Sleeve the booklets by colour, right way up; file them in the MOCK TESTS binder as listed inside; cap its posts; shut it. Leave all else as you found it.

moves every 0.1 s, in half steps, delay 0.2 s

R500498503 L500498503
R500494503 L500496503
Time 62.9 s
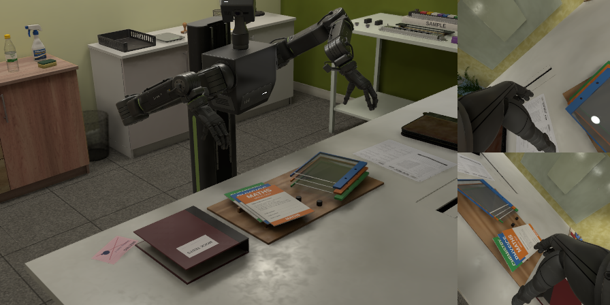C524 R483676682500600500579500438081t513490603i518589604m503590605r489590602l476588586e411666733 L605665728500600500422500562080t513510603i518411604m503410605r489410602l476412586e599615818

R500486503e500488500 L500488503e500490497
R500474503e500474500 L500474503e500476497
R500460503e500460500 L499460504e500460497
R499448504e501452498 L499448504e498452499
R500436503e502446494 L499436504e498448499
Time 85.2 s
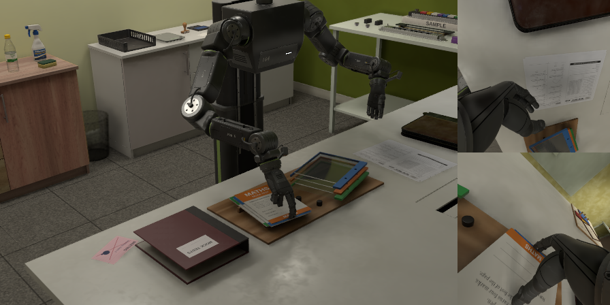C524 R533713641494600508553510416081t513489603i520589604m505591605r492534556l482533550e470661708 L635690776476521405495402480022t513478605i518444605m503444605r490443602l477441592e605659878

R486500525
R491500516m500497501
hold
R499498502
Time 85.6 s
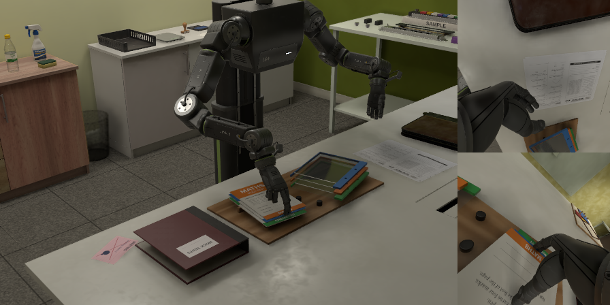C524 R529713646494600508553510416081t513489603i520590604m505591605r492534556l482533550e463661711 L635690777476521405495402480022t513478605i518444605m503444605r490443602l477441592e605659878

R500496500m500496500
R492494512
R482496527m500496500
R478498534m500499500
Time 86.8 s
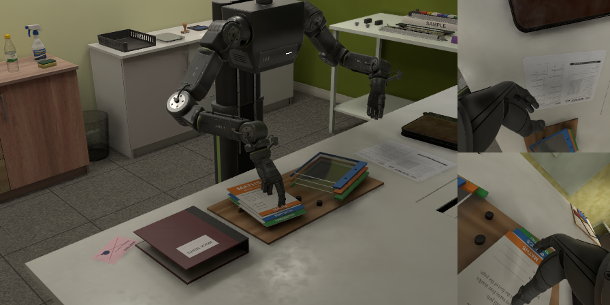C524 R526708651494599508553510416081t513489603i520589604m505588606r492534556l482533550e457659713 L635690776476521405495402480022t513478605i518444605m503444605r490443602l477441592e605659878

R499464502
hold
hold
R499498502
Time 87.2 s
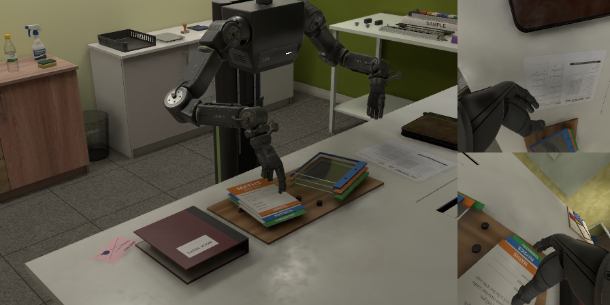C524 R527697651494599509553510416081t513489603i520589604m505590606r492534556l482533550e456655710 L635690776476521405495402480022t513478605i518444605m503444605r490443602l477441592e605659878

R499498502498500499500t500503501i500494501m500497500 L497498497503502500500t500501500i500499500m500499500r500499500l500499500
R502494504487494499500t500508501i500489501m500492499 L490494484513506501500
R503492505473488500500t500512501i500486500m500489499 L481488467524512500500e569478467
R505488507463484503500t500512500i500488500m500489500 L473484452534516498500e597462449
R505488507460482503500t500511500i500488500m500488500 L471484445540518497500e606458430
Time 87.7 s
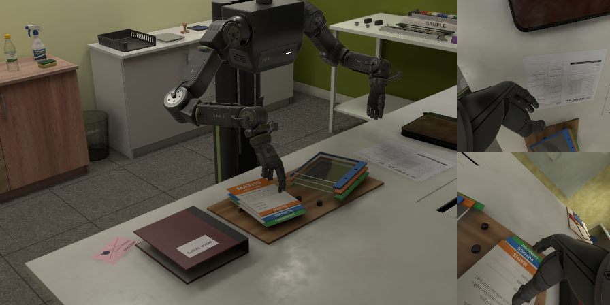C524 R527697651494600506554508416079t513493604i520583605m505586606r492534556l482533550e455655711 L635690775475523406495403477023t513479605i518443605m503443605r490442602l477440592e606659877

R506488508459482501500t500512500i500487500m500488500 L470486443540516497500e596470411
R505490510460482500500t500514500i500488500m500488500 L472488438536516495500e584476398
R505490510460482500500t500512500i500495500m500488500 L468492430533518492500e581466388
R503488508460482503500t500510500i500495500m500490500 L466494420529520488500e581450377
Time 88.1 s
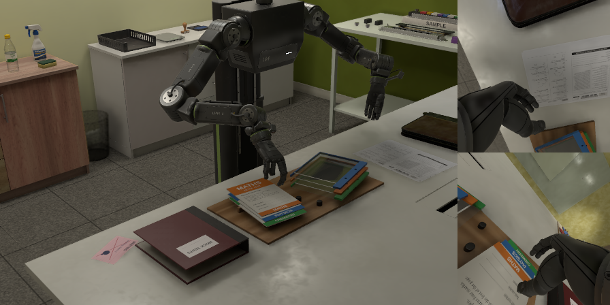C524 R528695651493598483562490422048t513508605i520566605m505571605r492534556l482533550e451655714 L629689766467543416491410458023t513479605i518443605m503443605r490442602l477440592e623653865

R503488508460482503500t500504499i500496499m500498499 L467500410520520486500e568450371
R504490511459482504500t502518495i499487497m500492497r500500498l500500498 L466506402514520483500e549460368
R505490512461482506500t500501500i500500501m500499500r500501500l500501500 L466512396504520483500e529468372
R505488512461482506500t501512496i499496499m500493498r500500499l500500499 L467518395496520483500e516472381
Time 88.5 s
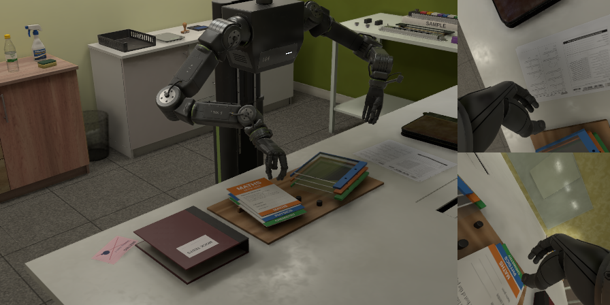C524 R529693651495591459570474434025t513521604i520558605m505559605r492534556l482533550e447656719 L623689752461559429480420444023t513479605i518443605m503443605r490442602l477440592e637646844

R505488512461482506500t499493502i501505501m500501502r500500501l500500501 L470524394488520487500e507472392
R502488513459482507500e492518533 L471530393481522489500e499476401
R504490514460482510500e497520534 L474534390475522489500e487494409
R505488512460482510500e500522537 L477534395474520490500
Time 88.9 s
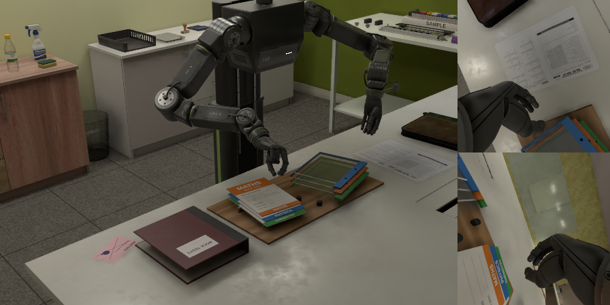C524 R530691652498578438578462450011t514530602i519553604m505554604r492534555l482533549e445659725 L617692733459563434466422447023t513479605i518443605m503443605r490442602l477440592e641641823

R505490512461482508500e504526541 L484524427481514494500
R504488514461482508500e506528545 L490510465
R504490517461482511500e509532548
R506490518461484511500e515534553
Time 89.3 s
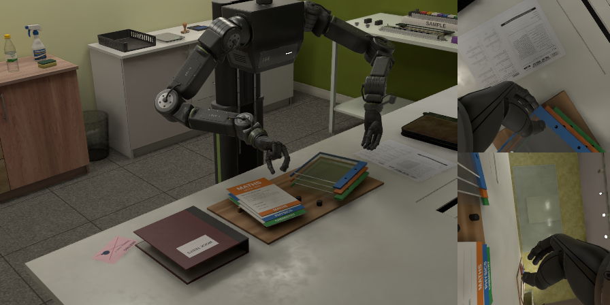C524 R531688653503561421585457470022t513522604i520557605m505556606r492534555l482533550e445663731 L614698715454557432456419462023t513479605i518443605m503443605r490442602l477440592e638641809

R507490517460484513500
R507492517460484513500 L499500502
R504492517461482514500
R504492517461482514500
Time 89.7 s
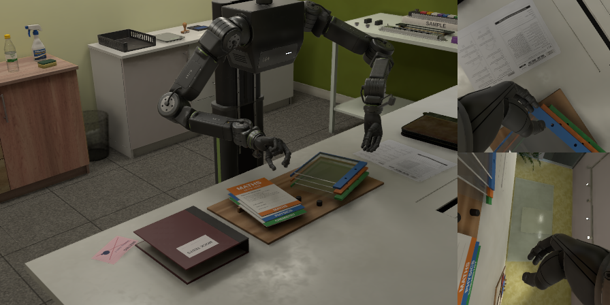C524 R532686655508541409590458489022t513522604i520557605m505556606r492534555l482533550e447668740 L613698714454556431455418464023t513479605i518443605m503443605r490442602l477440592e637642808

R503494518463484515500
R504496520463484515500
R504496520461484517500
R504494520461484517500e551520533
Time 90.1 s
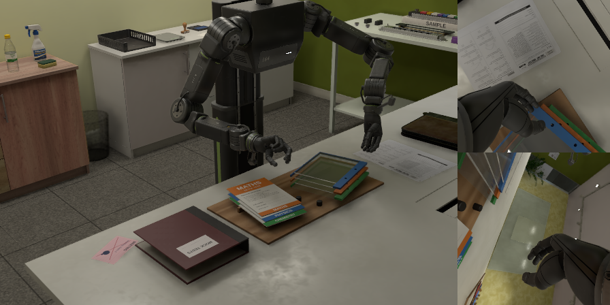C524 R533684658516519403593465509022t513522604i520557605m505556606r492534555l482533550e458678756 L613698714454556431455418464023t513479605i518443605m503443605r490442602l477440592e637642808

R504494520461484517500e521508513
R504494520463482515500e500502500
R503496518464482517500e491498492
R504496520463482518500e485496487
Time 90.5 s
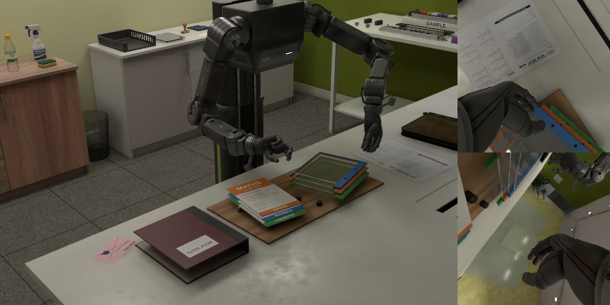C524 R535683661525499403595479525022t513522604i520557605m505556606r492534555l482533550e469683764 L613698714454556431455418464023t513479605i518443605m503443605r490442602l477440592e637642808

R504496520463484518500e486496488
R504498520463484518500e491496489
R503498521465484519500e494496489
R503500521466482521500e492496488
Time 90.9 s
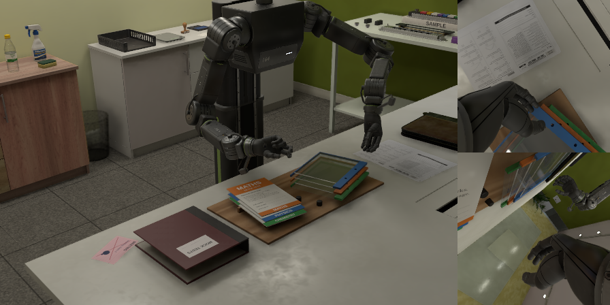C524 R536682664536481409593497537022t513522604i520557605m505556606r492534555l482533550e467682763 L613698714454556431455418464023t513479605i518443605m503443605r490442602l477440592e637642808

R503500521466482521500
R501500520466482521500
R501500520465484522500
R501502520465484522500
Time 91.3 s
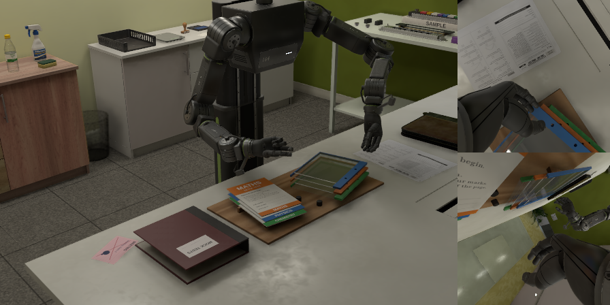C524 R537681668549468419587517546022t513522604i520557605m505556606r492534555l482533550e465681761 L613698714454556431455418464023t513479605i518443605m503443605r490442602l477440592e637642808

R501502520465482522500
R501504520466482524500
R501504520469482523500
R501504520469482523500
